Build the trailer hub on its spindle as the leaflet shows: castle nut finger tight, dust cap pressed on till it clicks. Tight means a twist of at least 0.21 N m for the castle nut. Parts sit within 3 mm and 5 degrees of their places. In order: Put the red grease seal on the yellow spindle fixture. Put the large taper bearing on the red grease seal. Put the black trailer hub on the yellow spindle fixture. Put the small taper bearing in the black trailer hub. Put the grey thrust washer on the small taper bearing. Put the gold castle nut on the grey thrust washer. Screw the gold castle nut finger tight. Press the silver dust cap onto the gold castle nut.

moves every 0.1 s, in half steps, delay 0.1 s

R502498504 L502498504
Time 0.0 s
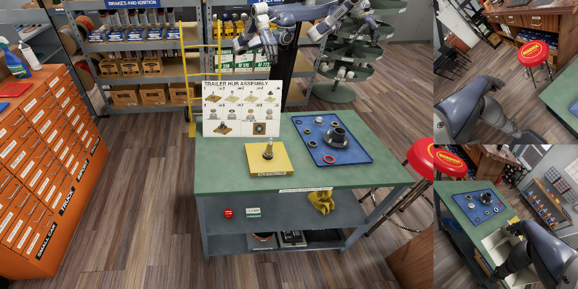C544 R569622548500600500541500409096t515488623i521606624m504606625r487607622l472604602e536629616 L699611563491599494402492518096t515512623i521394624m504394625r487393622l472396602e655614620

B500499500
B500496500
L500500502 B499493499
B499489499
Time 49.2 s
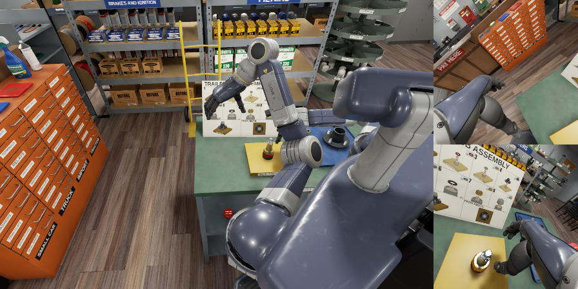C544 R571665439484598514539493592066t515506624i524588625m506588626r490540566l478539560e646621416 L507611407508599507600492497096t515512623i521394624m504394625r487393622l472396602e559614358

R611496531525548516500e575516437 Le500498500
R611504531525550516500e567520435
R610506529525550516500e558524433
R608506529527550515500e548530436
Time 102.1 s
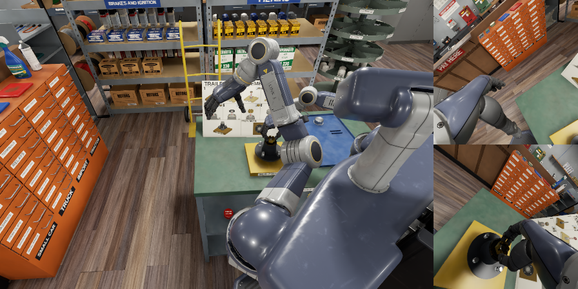C544 R559667435501600500401501514023t513527624i524565625m506565625r490541557l479541552e658613407 L507611407508599507600492497096t515512623i521394624m504394625r487393622l472396602e559614358

R498498492500570500500e496484501
R498498492500570500500e488522516
R498498492500576500500i499490497r500502499e476544532
R498498492500582500500e450522544
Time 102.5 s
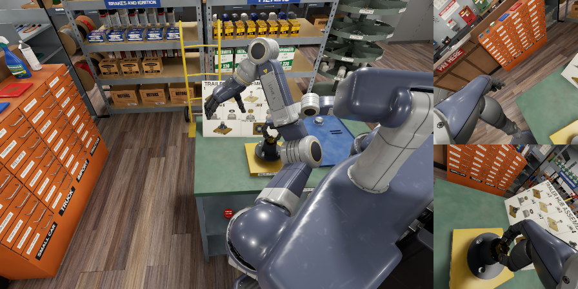C544 R559667435500600500423500564023t513527623i524565625m506565625r490542556l478542551e657607406 L507611407508599507600492497096t515512623i521394624m504394625r487393622l472396602e559614358

R496498493500592500500e426492555
R496498493500600500500e401482560
R496498495499602498500e388486557
R496498495499602498500e380480545
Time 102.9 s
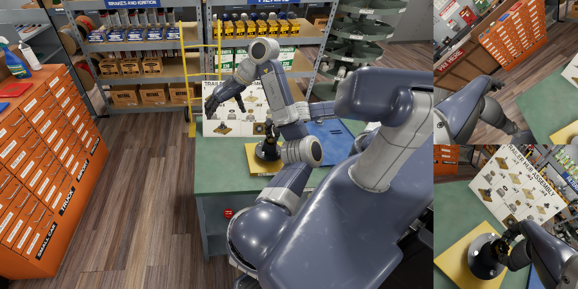C544 R560667434499600499482500598023t513527623i524565625m506565625r490543556l478542551e643608417 L507611407508599507600493497096t515512623i521394624m504394625r487393622l472396602e559614358

R496498495499604498500e388464530
R496498495499604498500t506516496m499491496e392454515
R497498497501604498500e404456505
R497496497501600498500t504513497i498491498m500493498e420464498
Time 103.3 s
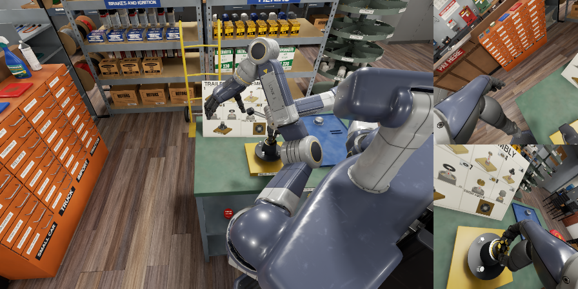C544 R560667434499600499557501582023t514527623i524565625m506565625r490543556l478542551e619601423 L507611407508599507600493497096t515512623i521394624m504394625r487393622l472396602e559614358

R497496497500586500500t501505499i499497499m501498500e443476496
R497496497500564500500t499500500i500501500m501502501e459484495
R498498499500524500500t499498500i500502500m500503500
R498498499500486500500t500497500i500503500m500504500
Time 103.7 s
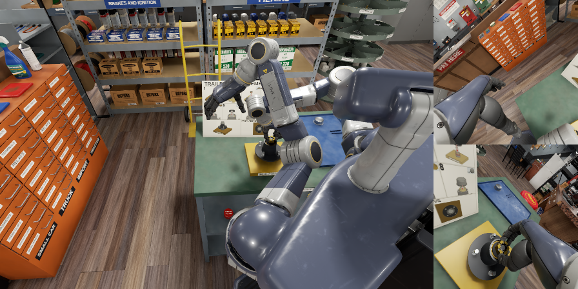C544 R559667434500600500595500530026t513526624i525567625m506566625r490543556l478542551e606595422 L507611407508599507600493497096t515512623i521394624m504394625r487393622l472396602e559614358

R499498496500456500500t501496500i500504500m500504500e520514505
R499498496500432500500t501495500i500505500m500506500r500499502l500500502e537522506
R499500498500414500500t501497501m500506500r500498506l501498505e558534506
R499500496500404500500t501498501i499503500m500503500r500498504l501497505e576544503
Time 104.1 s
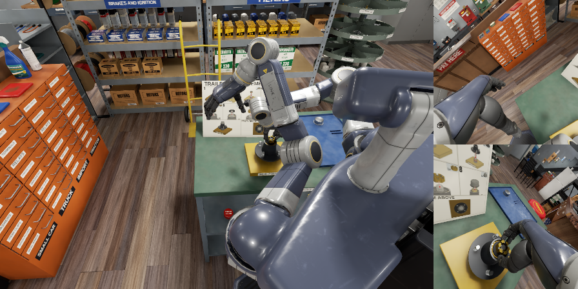C544 R559667434500600500581500558034t513522624i525571625m506571625r490543556l478542551e611597423 L507611407508599507600492497096t515512623i521394624m504394625r487393622l472396602e559614358

R501498496500400500500r500498506l501498505e590540493
R501498496502398499500t501500500m500499500r500499505l500500503e603534481
R499498496502398501500l500500502
R499498496500398500500r500500502l500500502
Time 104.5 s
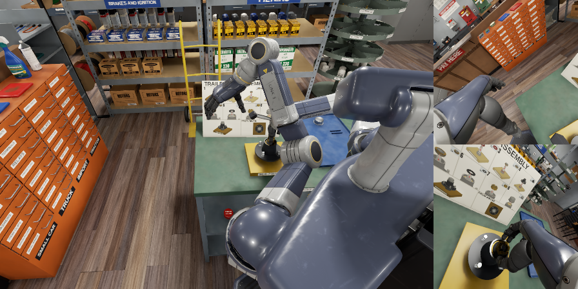C544 R559667434500600500518500598039t514520625i524574625m506574625r490540564l479539558e630605421 L507611407508599507600492497096t515512623i521394624m504394625r487393622l472396602e559614358

R499498498500400500500
R499500498501404502500e590520443
R501500496500414500500e562478449
R499500498498424501500e537462462
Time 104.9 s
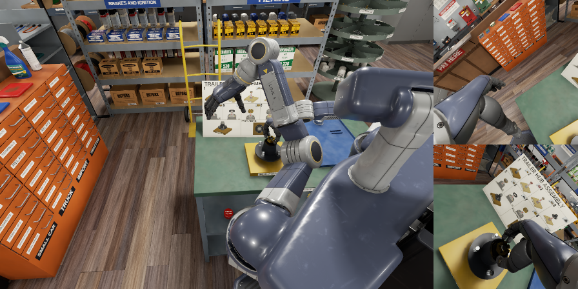C544 R559667434501600500445500583039t515520624i524574625m506574625r490540566l479539560e653610411 L507611407508599507600492497096t515512623i521394624m504394625r487393622l472396602e559614358

R498498501499428502500
R500498500499430502500e518534491
R499498498499430502500e505542503
R499498498501428502500
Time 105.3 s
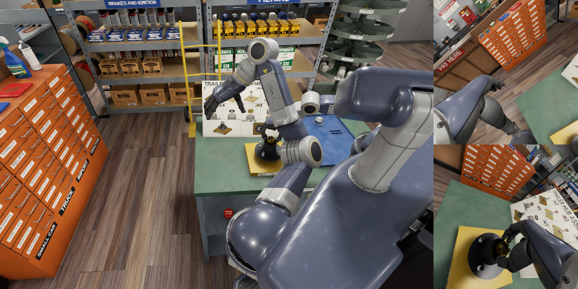C544 R559667434500600500406500534039t515520624i524574625m506574625r490540566l479539560e659611405 L507611407508599507600492497096t515512623i521394624m504394625r487393622l472396602e559614358

R499500498500420500500
R499500498499408498500e455552540
R499498496502400499500
R497498497502398499500e423522551
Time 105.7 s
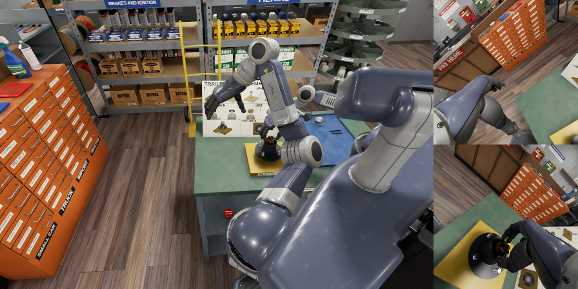C544 R559667434500600499402500479039t515520624i524574625m506574625r490540566l479539560e654621410 L507611407508599507600493497096t515512623i521394624m504394625r487393622l472396602e559614358

R499500498500396500500e411502553
R499500498500398500500t500503500i500498500m500498500
R499498496501414498500t500505500i500495500m500495500
R499498496501434498500t500505500e436488523
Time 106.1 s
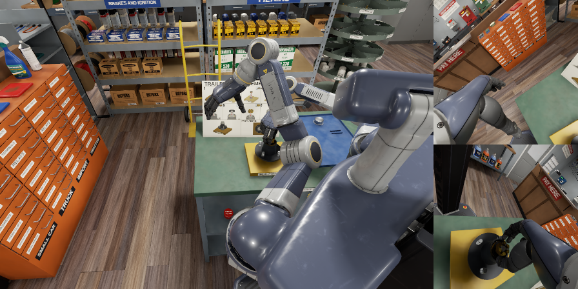C544 R559667434499600499445499416038t515521624i524574625m506573625r490540566l479539560e636624421 L507611407508599507600493497096t515512623i521394624m504394625r487393622l472396602e559615358

R499498498501460498500t500500499i500495500m500495500
Rt500499500i500495500m500495500
R501500496502498499500i500495500m500495500
R501498498i500495500m500495500
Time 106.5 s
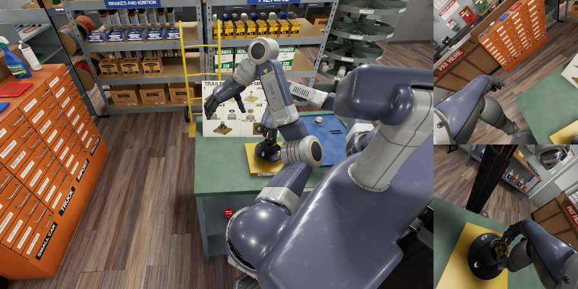C544 R559667434500600499475499403030t515521624i524566625m506566625r490540566l479539560e627622424 L507611407508599507600492497096t515512623i521394624m504394625r487393622l472396602e559614357

Ri500495500m500495500
Rt501505499i500499499m500499499
Rt501512498i499496499m500496498r500500498l500500498
R500500500502510499500t502519495i499492497m500493496r500500497
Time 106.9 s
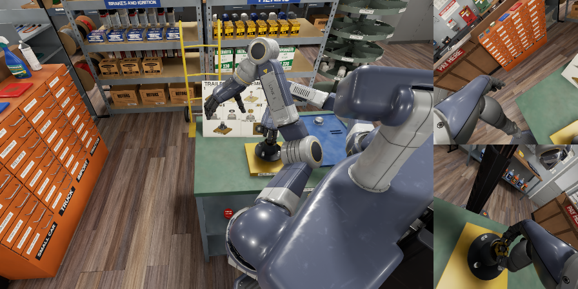C544 R559667434499600500475500403027t515522624i524564625m506564626r490540566l479539560e627622424 L507611407508599507600492497096t515512623i521394624m504394625r487393622l472396602e559614358

R499500498500524500500t502520495i498490497m500490496r500500497l501500497
R501500496500546500500t502519495i498488496m500489496r500500497e542504486
R501498496500568500500r500500497l501501498
R501498498500584500500r500500497l501501498e575508466
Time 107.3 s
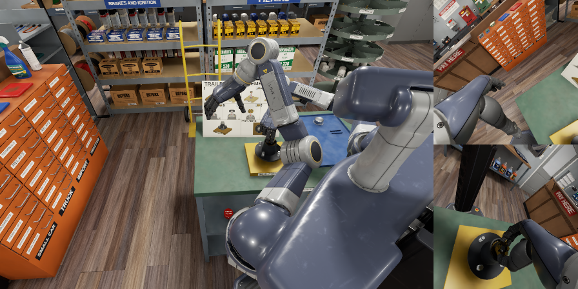C544 R559667434500600500444500417024t514525624i524564625m507563625r490540561l479540556e636623421 L507611407508599507600492497096t515512623i521394624m504394625r487393622l472396602e559614358

R501498498500596500500m499490496r500500497l500500498e581498458
R501498498500602500500l500500498
R501498496500602500500t504519495r500501497l500500498e573476450
R501498496500596500500
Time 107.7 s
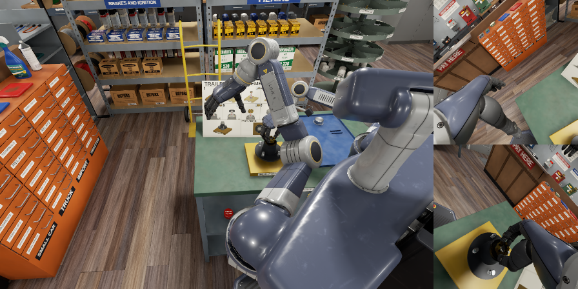C544 R559667434500600500403500478024t514525624i524564625m506563625r490540558l479540553e653620411 L507611407508599507600492498096t515512623i521394624m504394625r487393622l472396602e559614358

R501498496500588500500l500501498e536426465
R501498496501582502500
R502498493501576502500r499501499e503436482
R500498492500570500500e496478499
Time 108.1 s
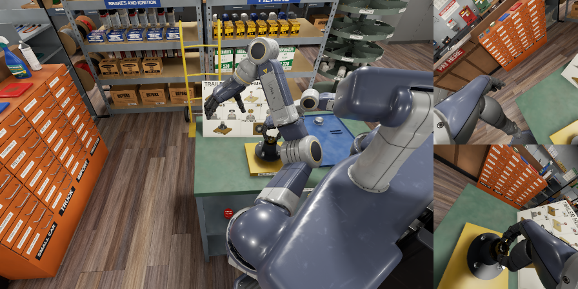C544 R559667435500600500406500534024t514525624i524564625m506563625r490541557l478541551e658608405 L507611407508599507600492497096t515512623i521394624m504394625r487393622l472396602e559614358

R500500492499570498500e488518516
R500498492500576500500r500502499l500501499e475544530
R500498492500582500500e458528541
R498498492500590500500e428494552
